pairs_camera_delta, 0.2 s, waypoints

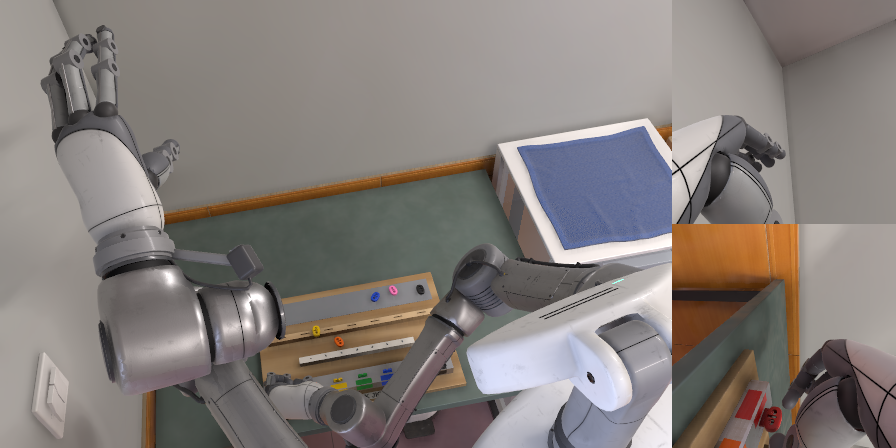R -98 312 1300, -12 -20 97, -99 13 -10, 14, tips 16 29 122, 18 73 124, 7 47 79, -11 43 70. L -185 -117 622, -3 -64 77, 44 68 58, 104, tips 9 10 133, 25 -112 135, 6 -113 135, -11 -113 131. Base. Camera 1235, -8 -65 -76

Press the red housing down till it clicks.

R: position x=-1 y=-7 z=-5 rotation rx=-7.7 ry=+1.2 rz=-0.2 grip=-5 thumb thumb_x=+1 thumb_y=+5 thumb_z=+0 index index_x=+0 index_y=-4 index_z=+0 middle middle_x=+0 middle_y=+0 middle_z=+1 ring ring_x=+0 ring_y=+0 ring_z=+0 | L: position x=+1 y=-1 z=+0 rotation rx=-0.1 ry=+0.0 rz=+0.0 | base forward=+0 left=+0 turn_left=+0.0
